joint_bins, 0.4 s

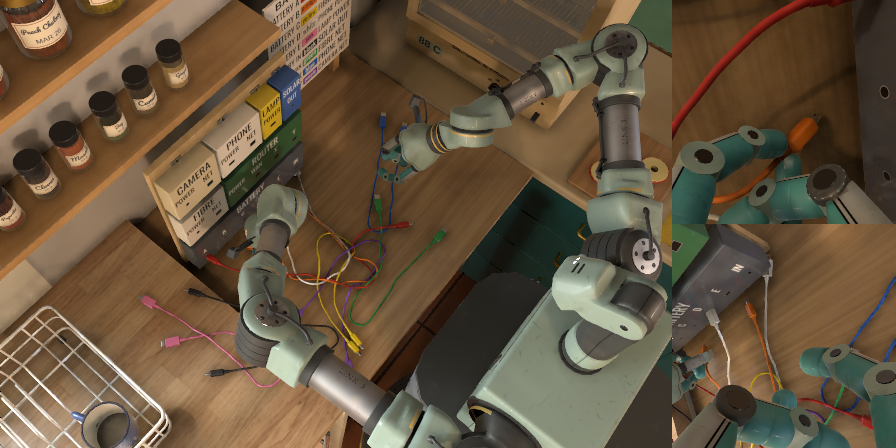R joints 117 56 -124 128 -135 54 46, 521 -210 169, 58 27 -77, -69 -33 -64, 31, tips 0 28 103, 18 10 147, -18 11 147. L joints 92 10 -112 70 -121 80 63, 637 63 27, 27 10 -96, 90 33 29, 15, tips 0 -28 102, 9 -1 144, -9 -1 145. Torso joints 383. Base. Camera 148 435 1333, 27 -36 -89, -77 -64 2

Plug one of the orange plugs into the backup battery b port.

128 128 128 128 128 128 128 56 128 128 128 128 128 128 128 128 128 128 128 128 128 128 128 128 20 128 129 127 126 128 127 129 128 127 128 128 128 128
